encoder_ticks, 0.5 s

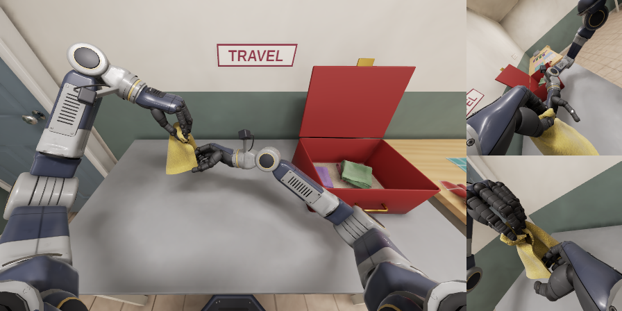R joints 26 56 -68 93 87 -39 48, 475 128 1047, -36 88 -31, 93 38 0, 36, tips 15 22 124, 21 72 125, 4 73 125, -13 73 121, -28 75 109. L joints 38 85 -43 72 113 -101 -45, 489 146 1152, 0 -25 -97, -1 97 -25, 1, tips 20 -36 125, 21 -54 126, 4 -50 125, -13 -47 121, -27 -49 109. Torso joints 538. Base. Head 0 42. Camera 118 1 1406, 74 0 -67, 0 -100 0
2348,2686,1274,3107,3037,1600,2593,36,15,22,124,21,72,125,4,73,125,-13,73,121,-28,75,109,2485,3015,1561,2868,3336,898,1540,1,20,-36,125,21,-54,126,4,-50,125,-13,-47,121,-27,-49,109,538,0,0,2048,2048,2526

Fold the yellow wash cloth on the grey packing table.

2347,2685,1274,3106,3037,1601,2592,26,15,28,124,21,67,125,4,69,125,-13,68,121,-28,70,109,2485,3016,1561,2868,3336,897,1539,0,20,-72,106,19,-32,116,5,-40,120,-13,-46,121,-27,-49,109,538,0,0,2048,2049,2526
